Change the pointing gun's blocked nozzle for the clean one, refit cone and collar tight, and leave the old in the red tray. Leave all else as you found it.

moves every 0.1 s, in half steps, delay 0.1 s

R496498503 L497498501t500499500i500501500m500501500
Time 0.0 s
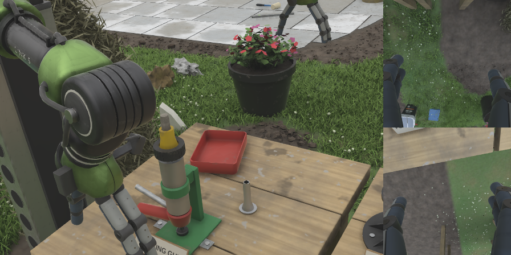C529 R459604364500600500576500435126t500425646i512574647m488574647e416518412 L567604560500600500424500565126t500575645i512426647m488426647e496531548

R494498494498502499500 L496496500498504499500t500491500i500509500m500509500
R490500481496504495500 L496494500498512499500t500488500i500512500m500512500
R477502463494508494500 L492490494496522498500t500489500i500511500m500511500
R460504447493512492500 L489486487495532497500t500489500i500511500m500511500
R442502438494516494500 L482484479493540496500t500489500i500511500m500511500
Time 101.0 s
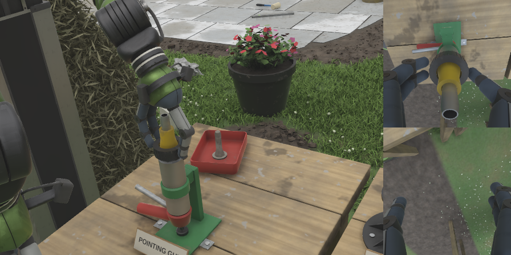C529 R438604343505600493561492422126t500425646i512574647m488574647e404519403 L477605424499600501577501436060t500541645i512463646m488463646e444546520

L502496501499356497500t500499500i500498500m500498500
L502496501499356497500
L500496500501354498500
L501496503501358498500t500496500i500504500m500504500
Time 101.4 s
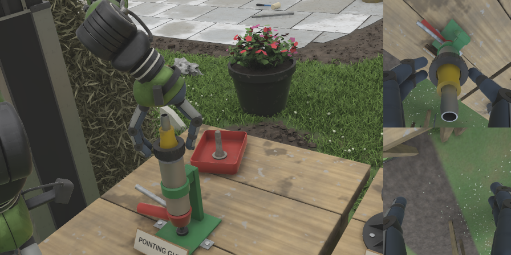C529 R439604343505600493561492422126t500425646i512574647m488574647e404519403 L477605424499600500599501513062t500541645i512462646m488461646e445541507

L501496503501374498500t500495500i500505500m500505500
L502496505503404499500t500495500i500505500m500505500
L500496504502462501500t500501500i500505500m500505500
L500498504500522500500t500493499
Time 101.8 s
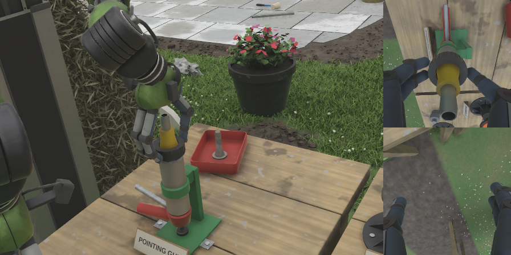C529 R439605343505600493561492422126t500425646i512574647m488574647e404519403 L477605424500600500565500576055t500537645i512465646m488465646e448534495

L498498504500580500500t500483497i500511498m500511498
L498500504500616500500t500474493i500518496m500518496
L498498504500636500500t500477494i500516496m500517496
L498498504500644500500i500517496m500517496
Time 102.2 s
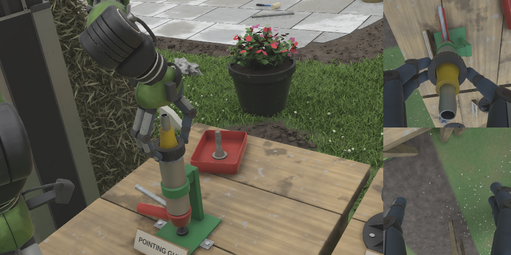C529 R439604343505600493561492422126t500425646i512574647m488574647e404519403 L477605424500600500583500555049t500535645i512469646m488468646e447537499

L498498504498646499500t500480496i500514497m500515497
L498498504498648499500t500482496i500513497m500513497
L498498504498648499500t500484497i500512498m500512498
L498498504496644498500t500488498i500508499m500509499
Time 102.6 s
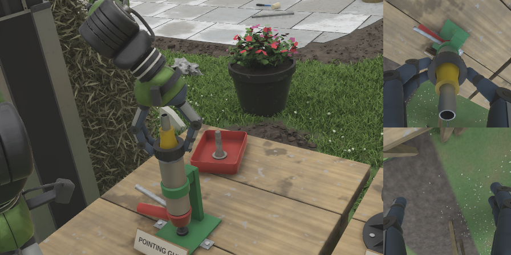C529 R439604343505600493561492422126t500425646i512574647m488574647e404519403 L477605424499600501597501476049t500535645i512469646m488468646e444544513

L498498504496626498500t500496500i500503500m500503500
L499498502496598500500t500501500i500499500m500499500
L499498502496540500500t500501500i500498500m500497500
L499498502497478501500t500502500i500496500m500496500
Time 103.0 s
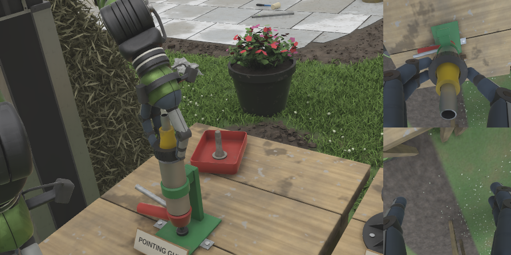C529 R439604343505600493561492422126t500425646i512574647m488574647e404519403 L477605424500600501556501417052t500537645i512468647m488468647e445547522

L499498502500420500500t500503500i500495500m500495500
L499498502500384500500t500504500i500494500m500495500
L500498500499366497500
L500498500499358497500
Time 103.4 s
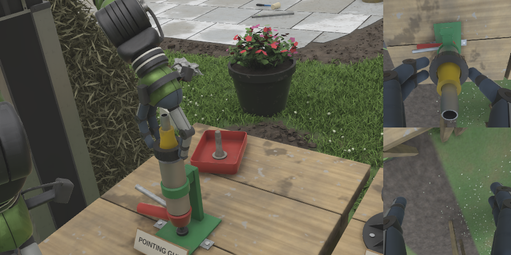C529 R438604343505600493561492422126t500425646i512574647m488574647e404519403 L477605424499600501577502436060t500541645i512463647m488463647e444546519

L500498500499356497500t500499500
L502496501499354497500m500499500
L502496501501356498500
L502496501501358498500t500496500i500504500m500504500
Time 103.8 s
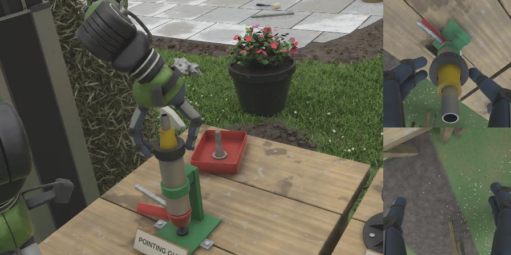C529 R439604343505600493561492422126t500425646i512574647m488574647e404519403 L477605424499600500599501513063t500541645i512461647m488461647e445541507

L501496503503376499500t500495500i500505500m500505500
L502496505503398499500t500495500i500505500m500505500
L502496505502436501500t500500501i500501500m500501500
L500496504500468500500t500493499i500505499m500505499
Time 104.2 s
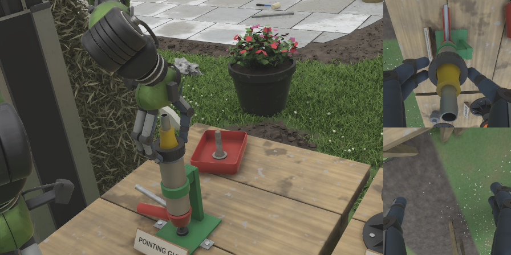C529 R439605343505600493561492422126t500425646i512574647m488574647e404519403 L477605424500600500564500576056t500538645i512465647m488465647e449533494

Lt500482496i500514497m500514497
Lt500472492i500521495m500521495
Lt500476493i500518496m500519496
L499498502500500500500t500478494m500518496
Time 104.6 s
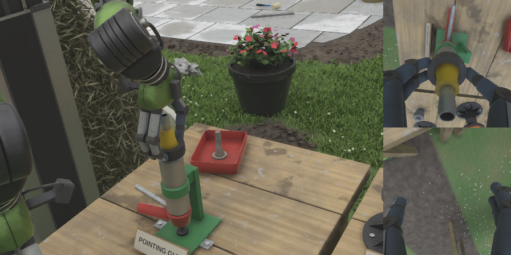C529 R439604343505600493561492422126t500425646i512574647m488574647e404519403 L477605424500600500553500585049t500534645i512468646m488468646e450532492

Lt500481495i500515497m500516497
Lt500482496i500513497m500514497
Lt500484497i500512498m500513498
L498498504500510500500t500485497i500511498m500512498
L498498504500528500500t500486497
L498498504500554500500i500510498m500511498
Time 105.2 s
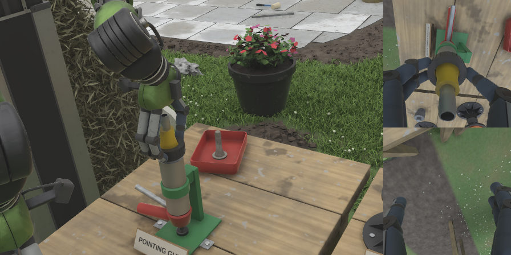C529 R439604343505600493561492422126t500425646i512574647m488574647e404519403 L477605424500600500555500583049t500535645i512468646m488468646e450532492

L498498504500580500500
L498498504500600500500
L498498504498612499500
L498498504498616499500
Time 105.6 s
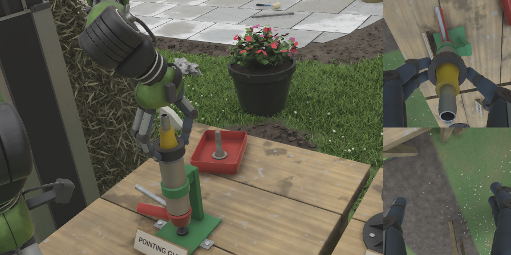C529 R439604343505600493561492422126t500425646i512574647m488574647e404519403 L477605424499600500586500551050t500535645i512468646m488468646e447536498

L498498504498618499500
L499498502499608497500t500493499i500505499m500505499
L499498502499590497500t500499500i500500501m500499500
Lt500501500i500498500m500498500
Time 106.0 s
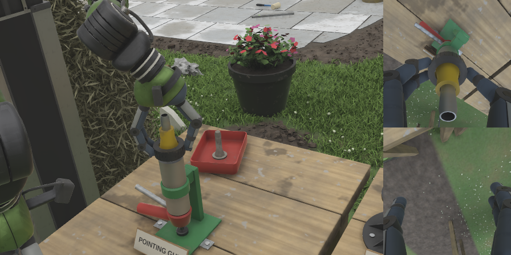C529 R439604343505600493561492422126t500425646i512574647m488574647e404519403 L477605424500600500599500490050t500536645i512468646m488468646e445543510

L498498504500508500500t500502500i500497500m500497500
L498500504500462500500t500503500i500497500m500496500
L499500502500424500500t500504500i500495500m500495500
L501500503500400500500i500495500
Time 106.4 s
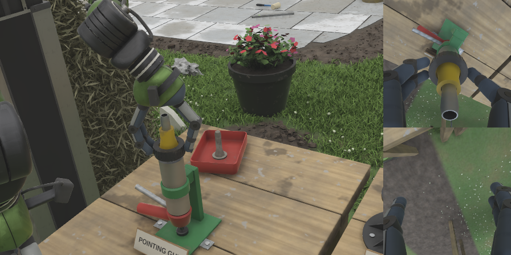C529 R439604343505600493561492422126t500425646i512574647m488574647e404519403 L477605424500600500599500487058t500539645i512465647m488464646e444544512

L501496503500390500500m500497500
L501496503500386500500t500499500
L501496503501386498500
L503496504501394498500t500491500i500509500m500509500
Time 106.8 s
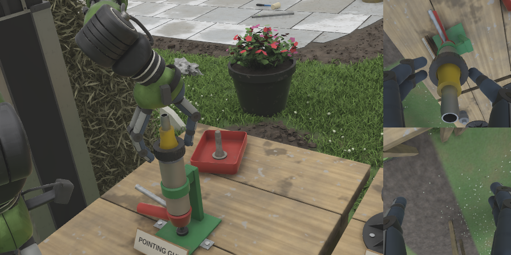C529 R439604343505600493561492422126t500425646i512574647m488574647e404519403 L477605424499600500588501548063t500541645i512461646m488461646e446538502

L502496505501412498500t500497500i500502500m500502500
L500498504500438500500t500488498i500510499m500510499
Lt500479495i500515497m500515497
Lt500471491i500522495m500522495
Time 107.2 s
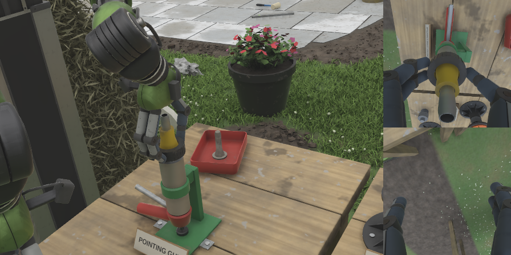C529 R439605343505600493562492422126t500425646i512574647m488574647e404519403 L477605424500600500554500584050t500535645i512468646m488467646e449532493

Li500519495
L499496502t500470490i500523494m500525493
hold
L499496502500502500500
L499496502500518500500
L499496502500540500500
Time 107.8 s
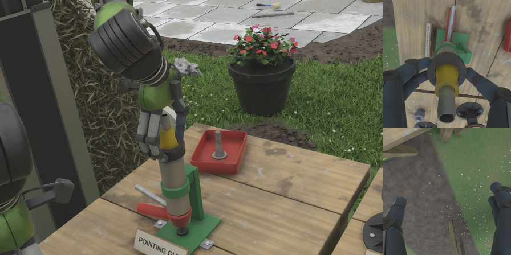C529 R439604343505600493561492422126t500425646i512574647m488574647e404519403 L477605424500600500554500584049t500534644i512469646m488467646e450532493

L499498502500578500500
L499498502500606500500
L499498502499606497500
L499498502500486500500
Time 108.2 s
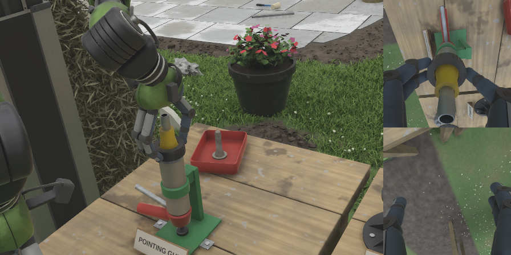C529 R439604343505600493562492422126t500425646i512574647m488574647e404519403 L477605424499600500579501562048t500534644i512469646m488467646e447536498

hold
hold
hold
hold
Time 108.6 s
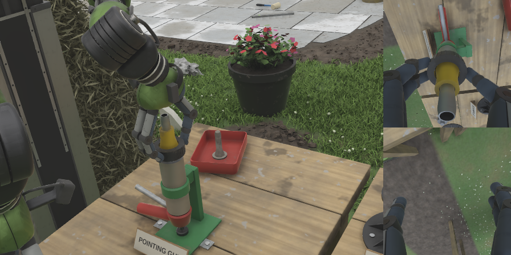C529 R439605343505600493561492422126t500425646i512574647m488574647e404519403 L477605424499600500576501565048t500534644i512468646m488469646e448535497

L495500509500504500500
L496500507500510500500
L496500507500514500500
L495500509500516500500
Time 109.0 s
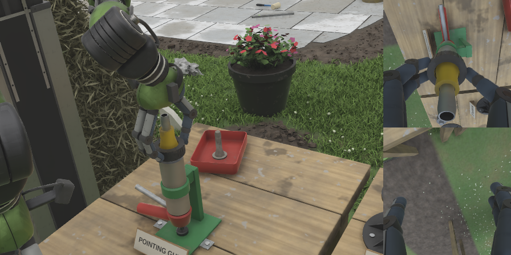C529 R439605343505600493561492422126t500425646i512574647m488574647e403519403 L477605424499600500577501564048t500534644i512468646m488469646e448535497

L495500509502516501500
L495500509502516501500
L495500509502518501500
L495500509500516500500
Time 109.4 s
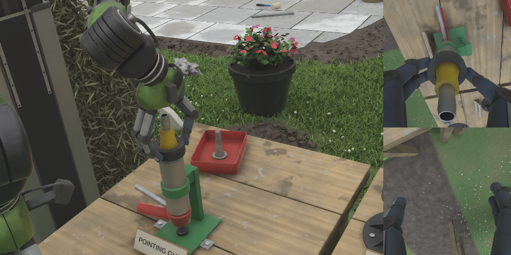C529 R439605343505600493561492422126t500425646i512574647m488574647e403519403 L477605424499600500581501558048t500534644i512468646m488469646e447536498

L495500509500512500500
hold
hold
hold
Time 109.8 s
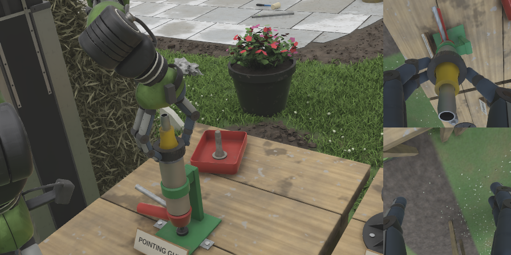C529 R439605343505600493561492422126t500425646i512574647m488574647e403519403 L477605424499600500585501552048t500534644i512468646m488469646e447537499

L495500509502506501500
L495500509502512501500
L495500509500516500500
L495500509500518500500
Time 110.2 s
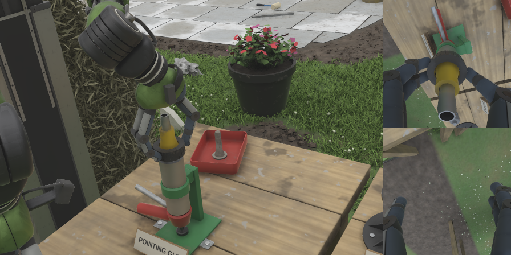C529 R439605343505600493561492422126t500425646i512574647m488574647e403519403 L477605424499600500587501550048t500534644i512468646m488469646e447537500

L495500509500518500500
L495500509502518501500
L500498504500496500500
L500498504500494500500
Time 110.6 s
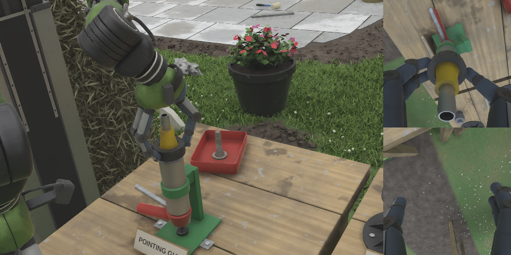C529 R439605343505600493561492422126t500425646i512574647m488574647e404519403 L477605424499600500590501544049t500534644i512468646m488469646e446538501

hold
hold
hold
L498496504t500483496i500514497m500513497
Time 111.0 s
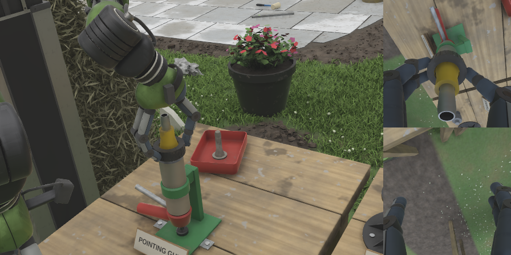C529 R439604343505600493561492422126t500425646i512574647m488574647e404519403 L477605424499600500588501548048t500534644i512468646m488469646e447537500

L498494504t500498500i500501500m500501500
L498486504500508500500t500501500i500499500m500499500
L498472504500512500500t500502500i500498500m500498500
L500446504498520499500t500503500i500497500m500497500
L500420504498530499500t500506500i500492500m500493500
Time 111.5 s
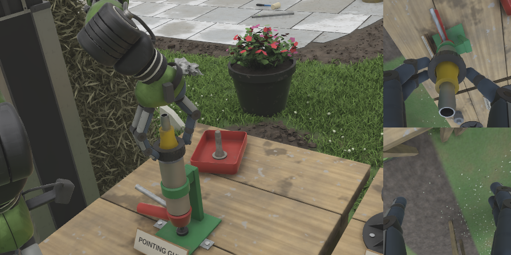C529 R439604343505600493561492422126t500425646i512574647m488574647e404519403 L477604424499600500589501545054t500537645i512466647m488466646e446538501

L498402508500536500500t500515501i500485500m500484500
L496394516500540500500t500515501i500484500m500483500
L489408537500540500500m500488500
L482432563500540500500
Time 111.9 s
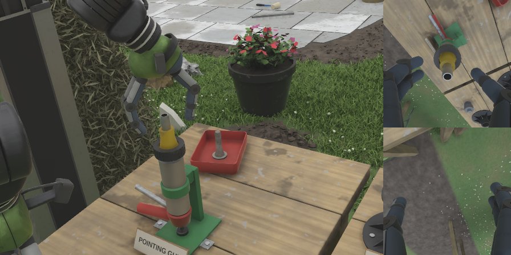C529 R439604343505600493561492422126t500425646i512574647m488574647e404519403 L477589424499600500596501528079t500549646i512453647m488453647e445540505

L473460590500542500500
L467480609501544498500t500501500
L464490619501546498500
L465494617501544498500
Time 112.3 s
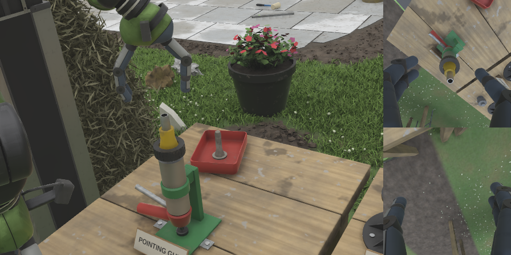C529 R439605343505600493561492422126t500425646i512574647m488574647e404519403 L473580436499600500600501504089t500554646i512447647m488447647e443546519

L472496596500536500500
L479496570500526500500
L488498539
L494498520
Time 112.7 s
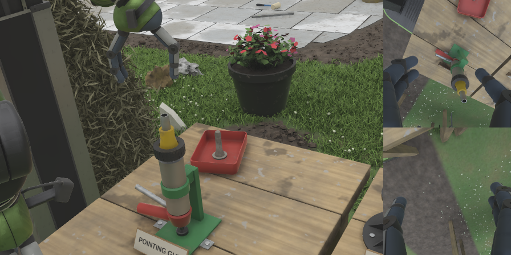C529 R439604343505600493561492422126t500425646i512574647m488574647e404518403 L468579453500600500598500482089t500554646i512447647m488447647e439550538

hold
hold
hold
hold
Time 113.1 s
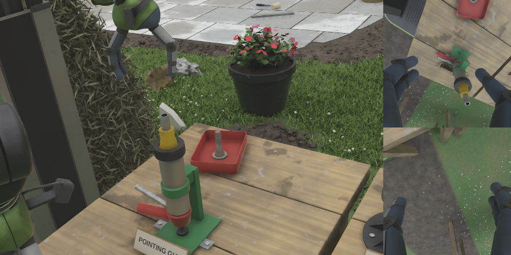C529 R439604343505600493561492422126t500425646i512574647m488574647e404518403 L468579455500600500598500479089t500554646i512447647m488447647e439550541

hold
L501500503
L501502503
hold
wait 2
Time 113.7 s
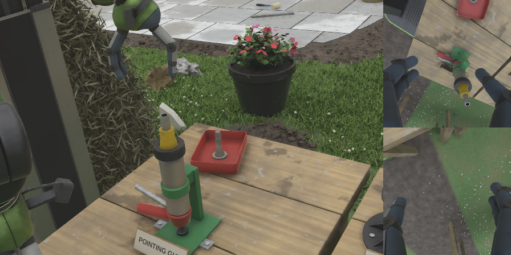C529 R439604343505600493561492422126t500425646i512574647m488574647e404518403 L468580455500600500598500479089t500554646i512447647m488447647e439550541

hold
hold
hold
hold
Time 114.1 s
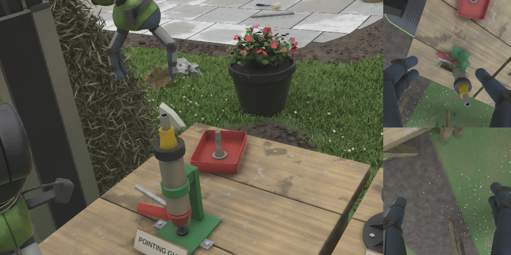C529 R439604343505600493561492422126t500425646i512574647m488574647e404518403 L468580455500600500598500479089t500554646i512447647m488447647e439550541

hold
hold
hold
hold
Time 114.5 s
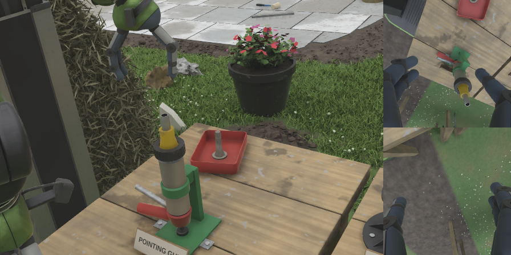C529 R439604343505600493561492422126t500425646i512574647m488574647e404518403 L468580455500600500598500479089t500554646i512447647m488447647e439550541

done
